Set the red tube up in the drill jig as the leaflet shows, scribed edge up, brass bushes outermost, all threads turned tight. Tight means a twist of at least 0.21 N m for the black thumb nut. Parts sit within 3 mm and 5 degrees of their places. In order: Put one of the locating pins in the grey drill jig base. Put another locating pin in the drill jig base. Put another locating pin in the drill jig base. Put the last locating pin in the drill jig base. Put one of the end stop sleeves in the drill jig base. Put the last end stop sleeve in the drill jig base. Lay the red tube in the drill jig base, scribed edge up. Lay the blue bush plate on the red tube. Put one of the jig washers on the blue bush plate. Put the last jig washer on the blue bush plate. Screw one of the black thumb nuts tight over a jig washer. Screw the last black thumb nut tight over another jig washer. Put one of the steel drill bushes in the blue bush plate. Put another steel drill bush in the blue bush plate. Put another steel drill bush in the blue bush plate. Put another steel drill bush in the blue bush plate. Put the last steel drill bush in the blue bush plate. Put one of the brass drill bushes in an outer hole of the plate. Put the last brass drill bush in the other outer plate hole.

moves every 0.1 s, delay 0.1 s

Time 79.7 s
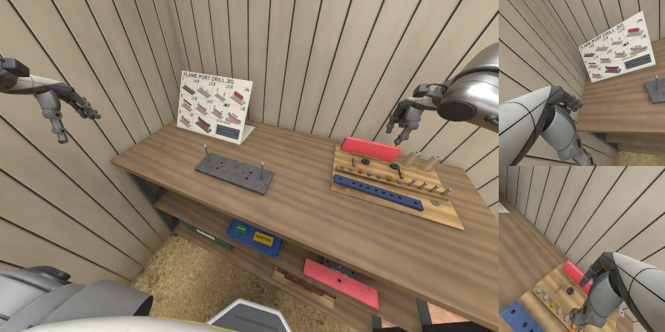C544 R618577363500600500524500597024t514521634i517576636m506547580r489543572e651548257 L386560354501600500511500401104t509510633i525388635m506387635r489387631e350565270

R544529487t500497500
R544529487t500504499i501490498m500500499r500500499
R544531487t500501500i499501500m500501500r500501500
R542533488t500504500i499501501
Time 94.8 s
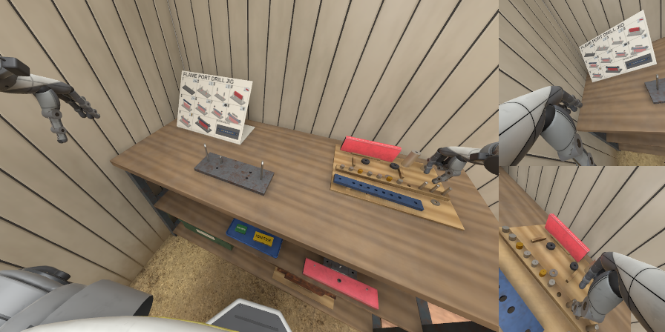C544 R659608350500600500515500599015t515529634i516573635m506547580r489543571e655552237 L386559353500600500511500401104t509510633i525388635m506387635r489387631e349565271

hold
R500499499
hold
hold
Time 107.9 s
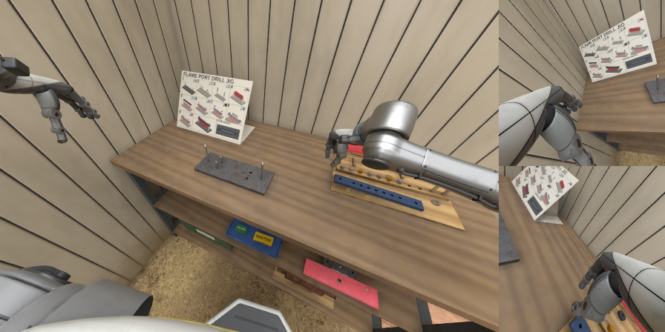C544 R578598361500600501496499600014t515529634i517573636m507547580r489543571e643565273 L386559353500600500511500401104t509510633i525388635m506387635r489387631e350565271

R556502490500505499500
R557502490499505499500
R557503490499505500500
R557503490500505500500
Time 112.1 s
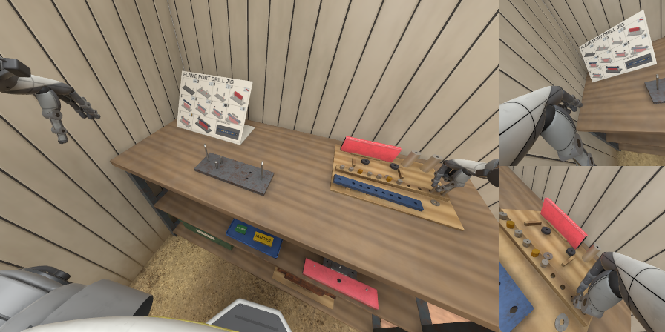C544 R667617347500600500516500599000t517539634i518559635m507547575r489543566e655555234 L386560353500600500511500401104t509510633i525388635m506387635r489387631e350565271

R499486499t501513496m500500497r500501497
R498483499t501513496m500500497r500501497
R492479500t501513496m500500497r500501497
R482477502t501513496m500500497r500501498
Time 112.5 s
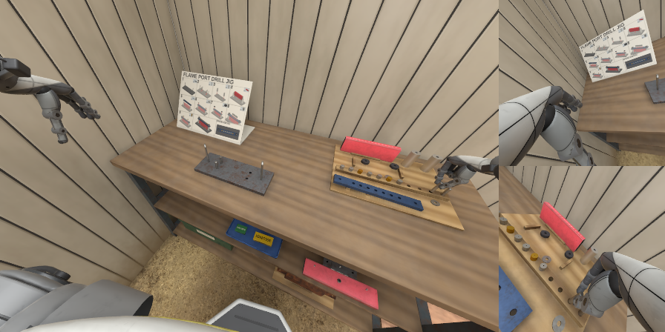C544 R667611347500600500516500599000t517539634i518559635m507547571r489544563e655552234 L386560353500600500511500401104t509510633i525388635m506387635r489387631e350565271

R467480504500499500500t501513496m500501497
R455484506500497500500t501513496r500502499e499497508
R448488507500497500500t501513495e499498510
R447490507500497500500t501513495
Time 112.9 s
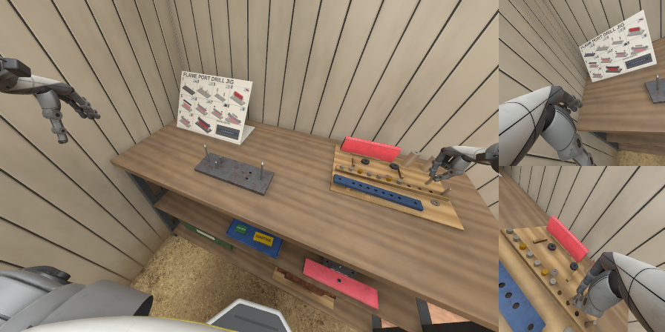C544 R652603349500600500513500599000t517539634i518559635m507548568r489546561e655550236 L386559353500600500511500401104t509510633i525388635m506387635r489387631e350565271

R446491508500496501500t500513496
R446492508500496501500t500513496
R447492507500496500500t500513496
R447492507500496500500t500513496
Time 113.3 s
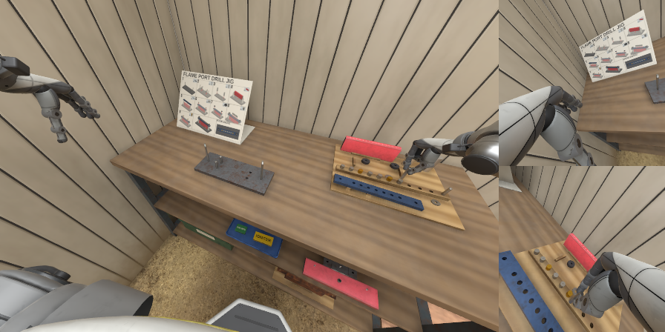C544 R629599353500600500508500600000t517539634i518559635m507548568r489547560e654553243 L386559353500600500511500401104t509510633i525388635m506387635r489387631e350565271

R446491507500495501500t500513496
R446491507499495501500t500513496
R447492507499495500500t500513496
R447492508500495500500t500513496e488507535
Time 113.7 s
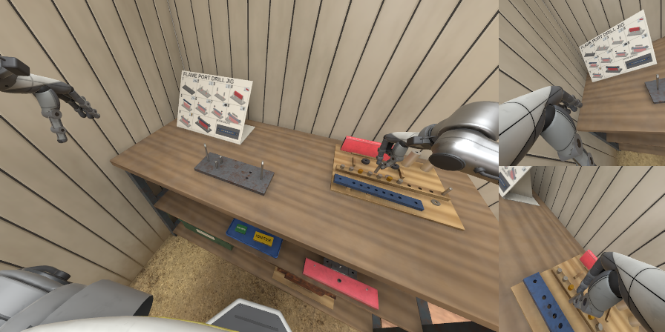C544 R606596356500600499502501600000t517539634i518559635m507548568r489547560e651557256 L386559353500600500511500401104t509510633i525388635m506387635r489387631e350565271

R446491507500495501500t500513496e486504536
R447491507500495501500t500513495
R447491507500495500500t500513495
R447492507500495500500t500513496
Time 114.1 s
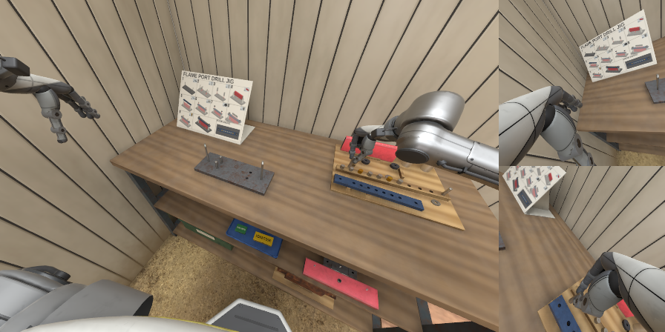C544 R583592360500600499494501600000t517539634i518559635m507548568r489547560e644559272 L386559353500600500511500401104t509510633i525388635m506387635r489387631e350565271

R447492507501495501500t500513496
R447493507501495501500t500513496
R447494507500495500500t500513496
R447495507500496500500t500513496
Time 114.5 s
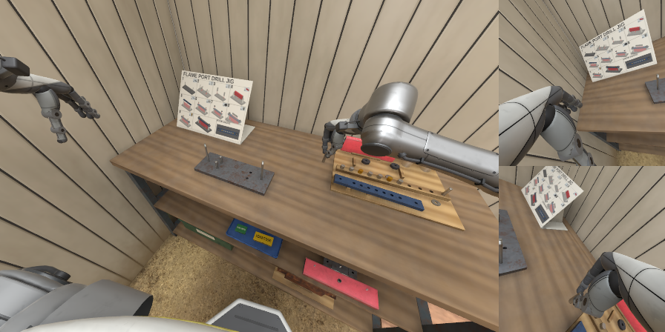C544 R560590363500600500487500599000t517539634i518559635m507548568r489547560e633560289 L386559353500600500511500401104t509510633i525388635m506387635r489387631e350565271

R446497507500496500500t500513496e465500536
R447499507501496501500t500513496e464499533
R447501507501495501500t500513495
R448504507501496501500t500513495
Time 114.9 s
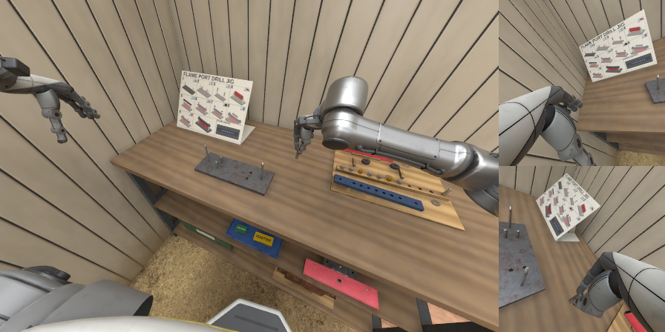C544 R537589367500600499481501598000t517539634i518559635m507548568r489547560e617561303 L386560353500600500511500401104t509510633i525388635m506387635r489387631e350565270

R448508506500496500500t500513496
R449512506500497500500t500513496
R454518506501497501500t500513496
R461523505t500513496
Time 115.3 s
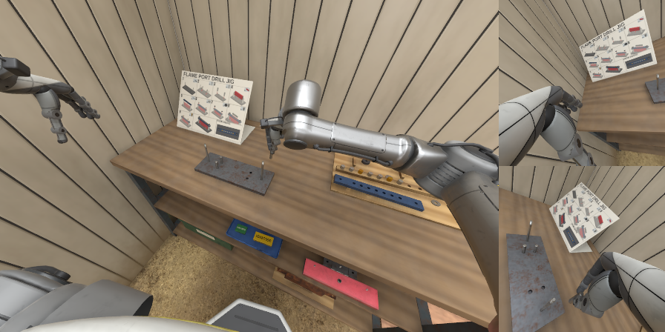C544 R515594370500600499476501597000t517539634i518559635m507548568r489547560e600564313 L386560353500600500511500401104t509510633i525388635m506387635r489387631e350565270

R470530503501498501500t500513496
R479534502t500513496e481519504
R488531501t500513495
R496525499t500513495
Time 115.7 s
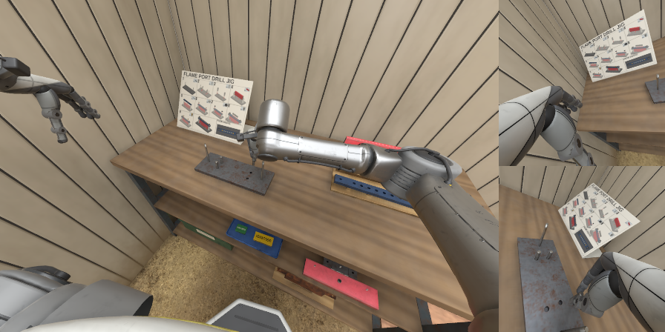C544 R503607372500600499474501596000t517539634i518559635m507548568r489547560e592571315 L386559353500600500511500401104t509510633i525388635m506387635r489387631e350565270

R500513498t500513496
R501504499t500513496
Rt500513496
Rt500513496
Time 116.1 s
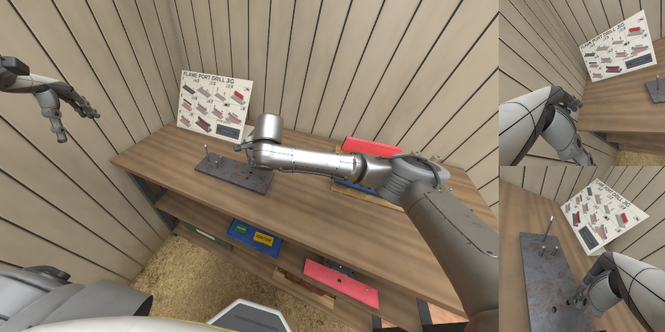C544 R502612372500600499474500597000t517539634i518559635m507548568r489547560e592574315 L386559353500600500511500401104t509510633i525388635m506387635r489387631e350564271

Rt500513496
Rt500513496
R502499498t500513495
Rt500513495
Rt500513496
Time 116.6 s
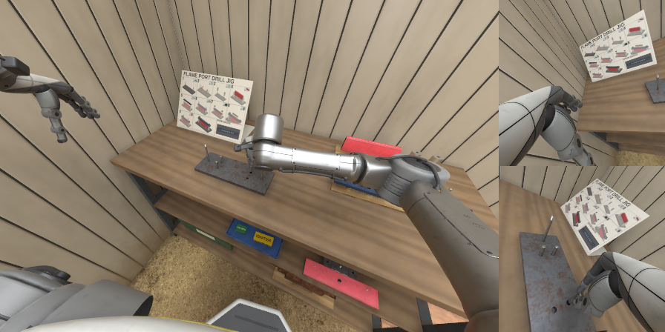C544 R502612372500600500474500597000t517539634i518559635m507548568r489547560e592574315 L386559353500600500511500401104t509510633i525388635m506387635r489387631e350565270

R501498499t500513496
Rt500513496
Rt500513496
Rt500513496
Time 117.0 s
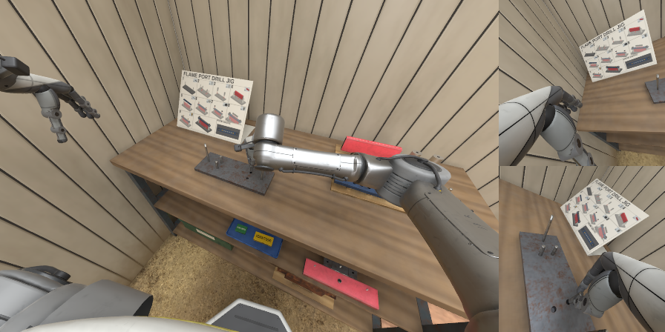C544 R502612372500600500474500597000t517539634i518559635m507548568r489547560e592574315 L386559353500600500511500401104t509510633i525388635m506387635r489387631e350564270

Rt500513496
Rt500513495
Rt500513495
Rt500513496
R501500498t499513496
R500502498501500499500t499513496
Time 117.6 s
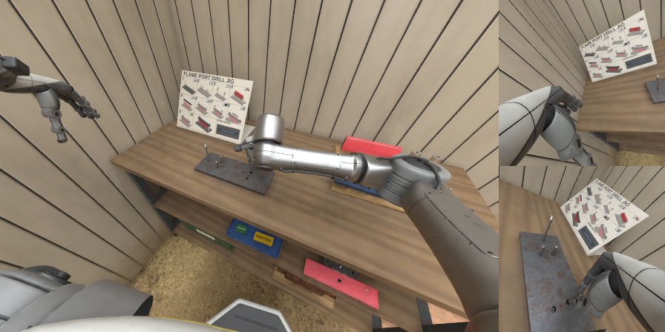C544 R502612372500600500474500597000t517539634i518559635m507548568r489547560e592574315 L386559353500600500511500401104t509510633i525388635m506387635r489387631e350564270

R499503499t499513496
R499503499t499513496
R500503499t499513496
R501502499t499513495
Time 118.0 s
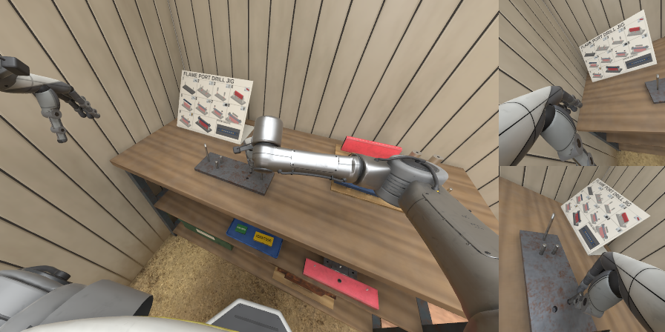C544 R502613372501600500474500597000t517539634i518559635m507548568r489547560e591575315 L386559353500600500511500401104t509510633i525388635m506387635r489387631e350564270

R501502499t499513495
R501502499t499513495
R501502499t499513496
R501503498t499513496
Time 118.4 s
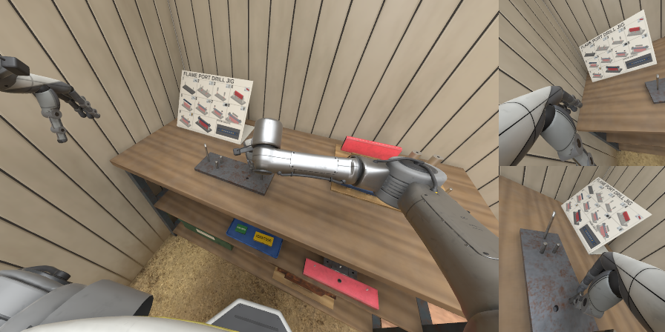C544 R502615372501600500474500597000t517539633i518559635m507548568r489547560e591576314 L386559353500600500511500401104t509510633i525388635m506387635r489387631e350564271

R501505498t499513496
R501499499t499513496
Rt499513496
Rt499513496
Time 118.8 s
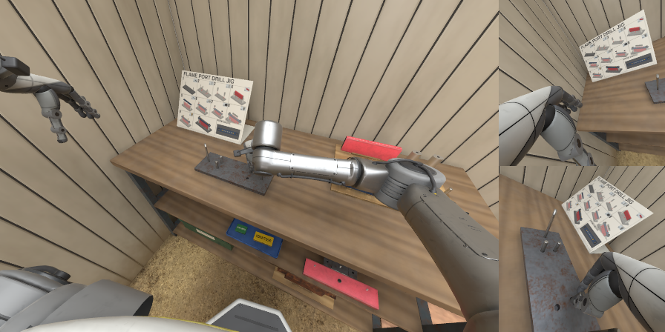C544 R502615372500600500474500597000t517539634i518559635m507548568r489547560e591576314 L386559353500600500511500401104t509510633i525388635m506387635r489387631e350564270

Rt499513496
Rt499513495
Rt499513495
Rt499513495
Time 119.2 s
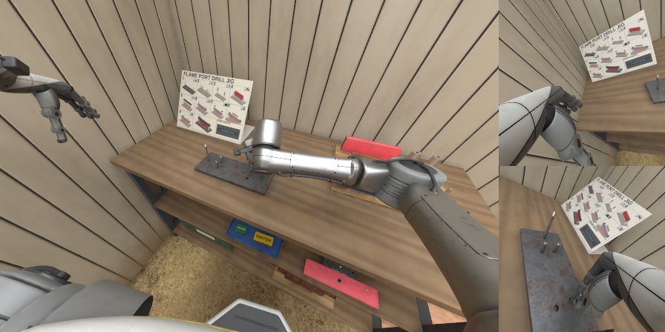C544 R502615372501600500474500597000t517539634i518559635m507548568r489547560e591576314 L386559353500600500511500401104t509510633i525388635m506387635r489387631e350564271

R500500498t499513496
R500501498t499513496
R501502499t499513496
R501503499t499513496
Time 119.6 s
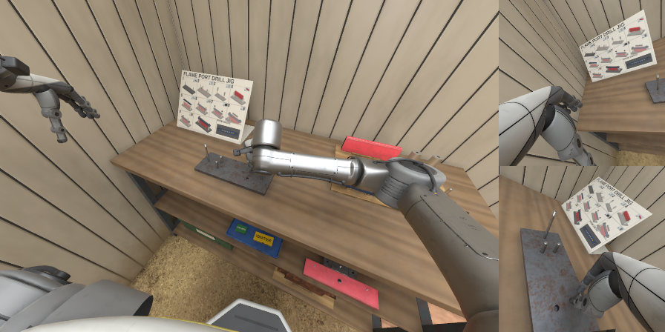C544 R502615372501600500474500597000t517539634i518559635m507548568r489547560e591576314 L386559353500600500511500401104t509510633i525388635m506387635r489387631e350564271

R501503499500500501500t499513496
R500502499t499513496
R501501499t499513495
R501500498t499513495
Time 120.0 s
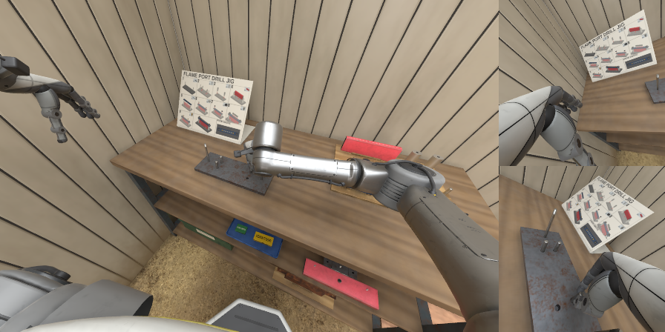C544 R502617372500600500474500597000t517539634i518559635m507548568r489547560e591577314 L386559353500600500511500401104t509510633i525388635m506387635r489387631e350564270

Rt499513495
Rt499513496
Rt499512497i502488496
Rt500505498i501495498
R500499499501501500500t500500499i500500499
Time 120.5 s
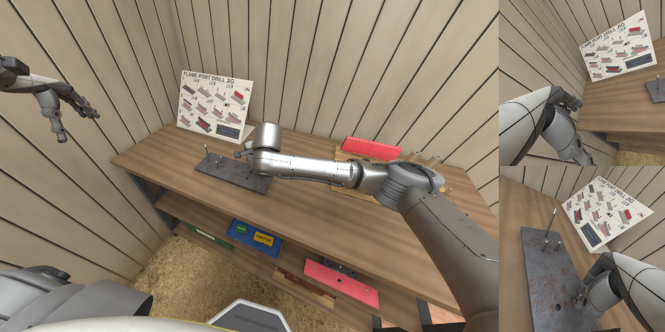C544 R502617372500600500474500597000t517539634i517559635m507548568r489547560e592577314 L386559353500600500511500401104t509510633i525388635m506387635r489387631e350564270

Rt500499500i500501500
hold
Rt500499500i500501500
Rt500499500i500501500
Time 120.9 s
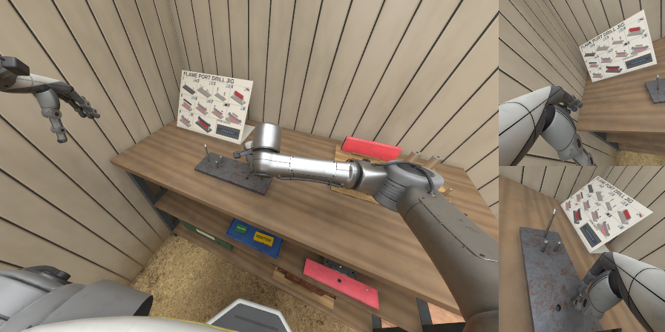C544 R502617372500600501475499597002t516537634i517561636m507548568r489547560e591578314 L386559353500600500511500401104t509510633i525388635m506387635r489387631e350564271

R501497499t499494500i499507500m500500502r500499502
R501496499t499492500i499510500m500499505r500498505
R501494499i499509500m500499504r500497507
R501492498m500499507r500498507
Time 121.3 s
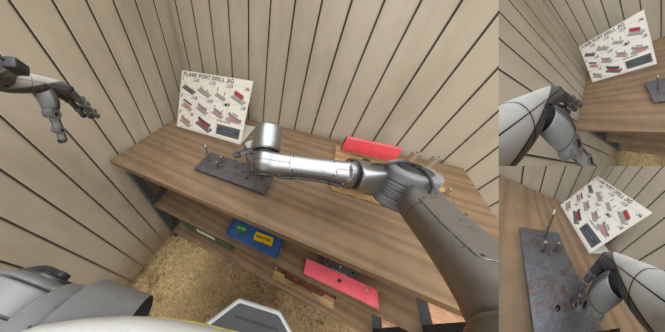C544 R502616372500600501475499597011t515530634i517569635m507548572r489545564e591577314 L386559353500600500511500401104t509510633i525388635m506387635r489387631e350564271

R501490498t500500501r500499505
R501487499m499500505r500500503
R502480499r500500502
R503473498500501500500m500500502
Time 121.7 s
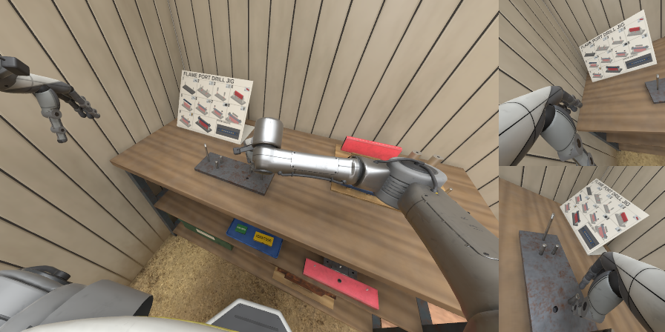C544 R502612372500600501475499597014t515529635i516572635m507547578r489544570e592574315 L386559353500600500511500401104t509510633i525388635m506387635r489387631e350564270

R509467497m500500502
R516463496499502500500e511476501
R526462495500502500500
R534466493500503500500
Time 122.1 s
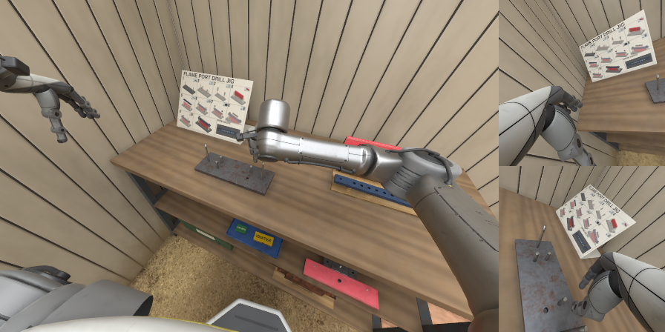C544 R507597371499600501477499597014t515529635i516572635m507547580r489543571e597565314 L386559353500600500511500401104t509510633i525388635m506387635r489387631e350564271

R542472492500503500500
R548479491499504500500
R552485491499504500500
R554489490499504499500e539493475
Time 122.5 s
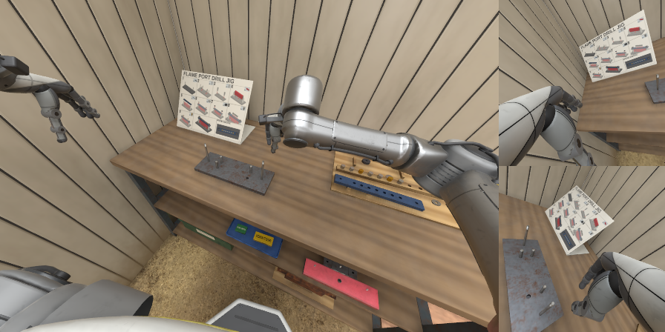C544 R525587368499600501482499598014t515529635i516572635m507547580r489543571e612561307 L386559353500600500511500401104t509510633i525388635m506387635r489387631e350564271

R556494490499504499500e539493472
R556497490499505500500
R555500490500505500500
R555500490500505500500
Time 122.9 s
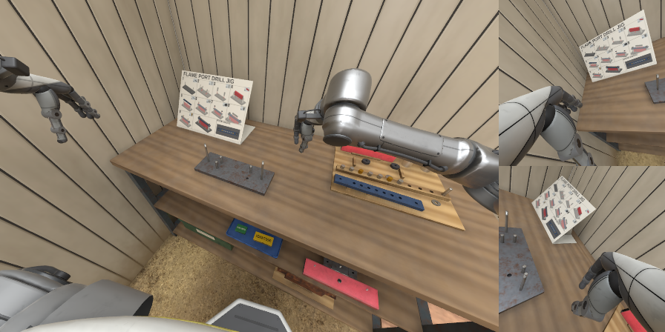C544 R548585364499600501488499599014t515529635i516572635m507547580r489543571e628559294 L386559353500600500511500401104t509510633i525388635m506387635r489387631e350565271

R555503489499506499500
R555504489499506499500
R555505490500505500500
R555507490500505500500
